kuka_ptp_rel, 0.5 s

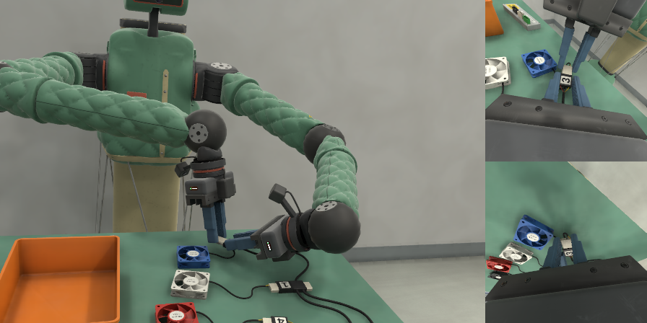R joints 94 14 -94 82 -95 73 -161, 885 149 34, 22 17 -96, -76 65 -6, 20. L joints 80 30 -79 53 141 -106 81, 916 183 35, -59 -68 -44, -76 65 1, 23. Torso joints 532. Camera 1680 14 442, -93 20 -30, 18 98 10

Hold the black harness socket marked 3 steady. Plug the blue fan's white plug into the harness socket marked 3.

R: PTP_REL {A1 -0.11, A2 -0.24, A3 0.09, A4 -0.29, A5 -0.48, A6 -0.64, A7 0.02}
R: GRIP(0.3)
L: PTP_REL {A1 -0.07, A2 0.16, A3 0.07, A4 0.54, A5 0.02, A6 0.28, A7 0.25}
L: GRIP(0.3)
